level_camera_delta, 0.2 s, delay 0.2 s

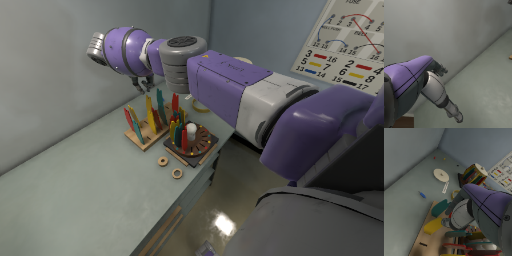R -201 375 536, -2 100 0, 71 2 71, 3, tips 15 34 124, 15 60 126, 7 44 74, -10 40 66. L -462 146 44, 0 100 0, 65 0 -76, 96, tips 15 12 123, 21 -106 124, 4 -106 125, -13 -107 122. Base. Head -41 49. Camera 558, 0 76 65, 100 0 0

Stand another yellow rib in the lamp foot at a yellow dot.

R499510504497501498499t500501500i500500500m500500500r500500500 L500500500 B500500500
